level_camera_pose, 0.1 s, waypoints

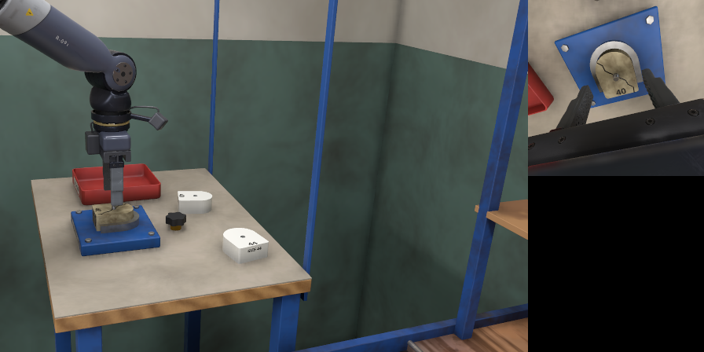R -254 408 1043, 0 100 0, 39 0 -92, 70. Camera 1296, 2 33 94, 100 -7 0
R436602511500600500539500408070

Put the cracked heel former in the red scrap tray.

R436607511500600500539500408070
